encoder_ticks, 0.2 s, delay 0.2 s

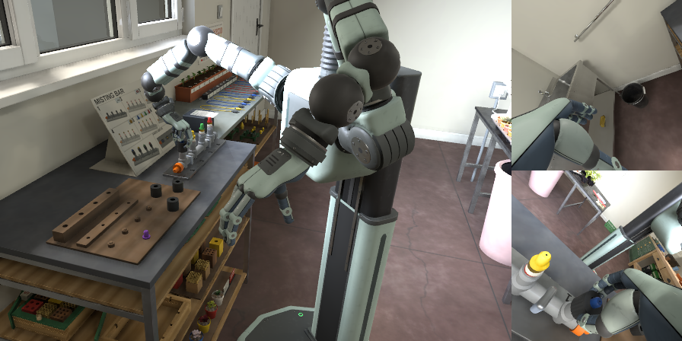R joints 130 51 -14 74 54 -73 138, 278 -535 111, -1 0 -100, -63 78 0, 28, tips 13 19 105, 20 60 105, 5 60 105, -9 36 47. L joints 160 -14 -62 125 -56 -16 -18, 408 353 344, 0 0 -100, -100 0 0, 81, tips 13 10 103, 18 -89 104, 3 -89 105, -11 -90 102. Torso joints 709. Base. Camera 631 789 662, -40 -81 -43, -91 42 5
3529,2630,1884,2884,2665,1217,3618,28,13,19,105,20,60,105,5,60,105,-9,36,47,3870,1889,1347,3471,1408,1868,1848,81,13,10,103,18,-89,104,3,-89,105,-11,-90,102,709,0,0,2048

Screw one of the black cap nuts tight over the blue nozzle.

3522,2623,1882,2886,2659,1217,3608,31,13,18,105,20,62,105,5,61,105,-9,36,47,3871,1887,1347,3471,1408,1868,1848,81,13,10,103,18,-89,104,3,-89,105,-11,-90,102,709,0,0,2048
